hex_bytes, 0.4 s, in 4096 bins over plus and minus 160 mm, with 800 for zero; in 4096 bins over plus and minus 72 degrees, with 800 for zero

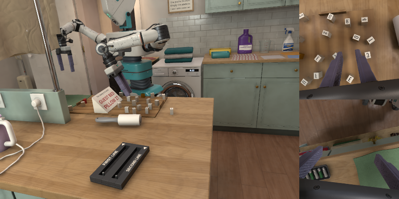R -626 260 1512, 0 100 0, 79 0 -62, 128. L -141 331 1060, 40 92 -4, -21 5 -98, 31. Base. Camera 433, -3 34 94, 100 8 0

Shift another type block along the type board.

8008008008008008000003646C84E47CA6CA86EC24800800800
